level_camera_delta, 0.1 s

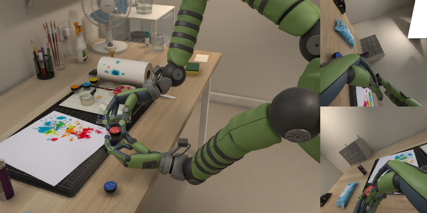R -123 513 767, -29 49 -82, -94 3 34, 20, tips 16 15 147, 16 64 144, 6 37 68. L -124 535 766, -68 -26 68, 71 -4 70, 25, tips 17 -11 147, 15 -68 144, 7 -35 79. Camera 646, 0 50 87, 100 -1 0

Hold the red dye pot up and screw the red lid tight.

R500500500500500500485t499509500i500492498m500500499 L500500500500500500483t498496500i500505500m500501502
